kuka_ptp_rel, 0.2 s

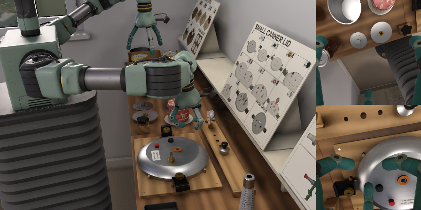R joints 95 38 -103 104 -124 92 -1, 521 -188 84, 12 -3 -99, -76 -65 -8, 49, tips 0 -32 133, 29 17 133, -28 16 133. L joints 114 36 -91 103 -110 122 -64, 459 161 299, 0 0 -100, 0 -100 0, 142, tips 0 82 147, 71 -41 147, -71 -41 147. Torso joints 404. Base. Camera 129 -1177 673, 24 87 -43, 96 -29 -5

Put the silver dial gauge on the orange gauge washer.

R: PTP_REL {A1 2.19, A2 -3.39, A3 -2.67, A4 -3.78, A5 2.77, A6 -3.23, A7 -22.82}
